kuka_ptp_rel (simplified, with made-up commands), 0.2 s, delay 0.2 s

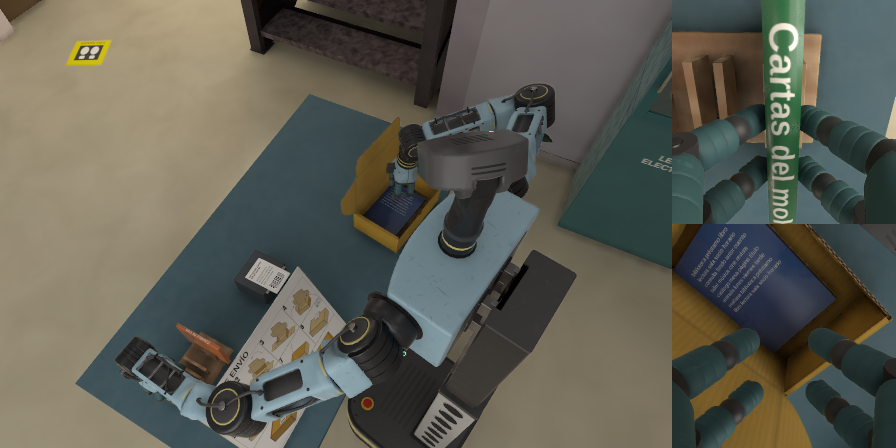R joints 52 85 -74 133 68 -72 -84, 352 -299 981, 11 0 -99, -70 71 -7, 28, tips 19 -22 131, 19 22 131, -19 22 131, -19 -21 131. L joints 49 56 -59 54 75 -74 -86, 496 514 890, 0 1 -100, -19 98 1, 12, tips 18 13 130, 19 -15 131, -19 -14 131, -19 13 131. Torso joints 816. Base. Camera -70 459 2121, 36 -40 -84, -78 -63 -4

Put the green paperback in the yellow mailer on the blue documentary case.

R: GRIP(28.1)
L: PTP_REL {A1 0.32, A2 1.06, A3 0.22, A4 1.70, A5 0.09, A6 -1.00, A7 0.67}
L: GRIP(0.0)
